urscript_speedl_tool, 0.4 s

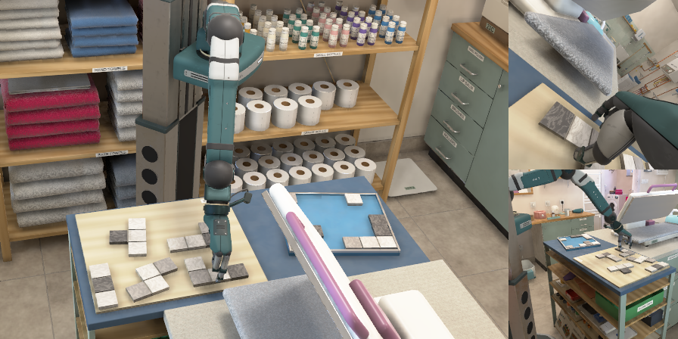R 23 1198 1280, -9 100 -1, 16 0 -99, 37, tips 15 11 125, 15 83 125, 6 44 74. Base. Camera 2099, 6 57 82, 100 -10 0

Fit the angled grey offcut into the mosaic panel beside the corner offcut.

speedl(in_tool([0.002, -0.001, 0.017, 0.00, 0.00, 0.00]), a=5)
rq_move(155)
set_thumb([0.000, 0.000, 0.000])
set_index([0.000, 0.000, 0.000])
set_middle([0.000, 0.000, 0.000])
set_base([0.000, 0.000, 0.000])
